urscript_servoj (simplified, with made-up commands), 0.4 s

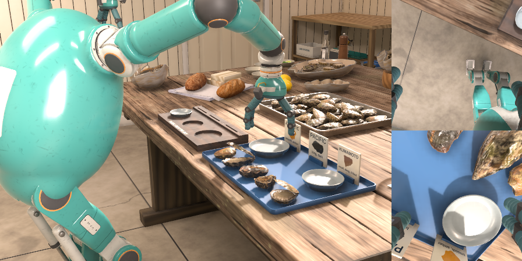R joints 50 116 -46 115 -73 64 94, 375 -470 109, 0 1 -100, -26 97 1, 110, tips 0 -64 146, 12 63 147, -12 63 147. L joints 120 96 -60 123 -57 105 -29, 355 280 329, 0 0 -100, 0 -100 0, 126, tips 0 75 145, 12 -74 147, -12 -74 147. Torso joints 412. Base. Camera -635 -1291 531, 63 71 -31, 74 -67 -4
right: servoj([0.8703, 2.0284, -0.7974, 1.9991, -1.2782, 1.1210, 1.6491])
right: rq_move(32)
right: set_thumb([0.000, -0.064, 0.146])
right: set_index([0.012, 0.063, 0.147])
right: set_middle([-0.012, 0.063, 0.147])
left: servoj([2.0873, 1.6783, -1.0553, 2.1524, -1.0028, 1.8401, -0.5043])
left: rq_move(0)
left: set_thumb([0.000, 0.075, 0.145])
left: set_index([0.012, -0.074, 0.147])
left: set_middle([-0.012, -0.074, 0.147])
set_torso([0.412])
set_base([0.000, 0.000, 0.0000])

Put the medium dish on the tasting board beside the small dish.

right: servoj([0.8933, 2.1240, -0.9939, 1.7780, -1.1029, 1.0630, 1.3115])
right: set_thumb([0.000, -0.065, 0.146])
left: servoj([2.0902, 1.6775, -1.0536, 2.1512, -1.0017, 1.8433, -0.5031])
set_base([0.000, 0.000, 0.0001])
